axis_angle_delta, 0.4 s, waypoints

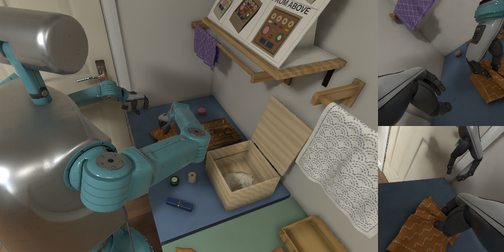R 528 84 30, 0 1 -100, 20 98 1, 0, tips 17 43 122, 20 58 125, 5 57 124. L 508 231 105, 18 0 -98, -98 1 -18, 29, tips 15 -25 124, 21 -69 125, 4 -69 125. Base. Camera -22 -539 807, 57 49 -67, 66 -75 2

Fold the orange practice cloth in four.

right position: 0.0 0.0 2.2; rotation: 0.38 0.76 -0.53 0.1; thumb: 0.3 3.1 -1.7; index: -0.1 -2.3 -1.0; middle: -0.1 -1.0 -0.5
left position: 0.1 -0.1 -0.1; gripper: 2.9; thumb: 0.0 0.0 0.0; index: 0.0 0.0 0.0; middle: 0.0 0.0 0.0
base: 0.0 -0.1 0.0
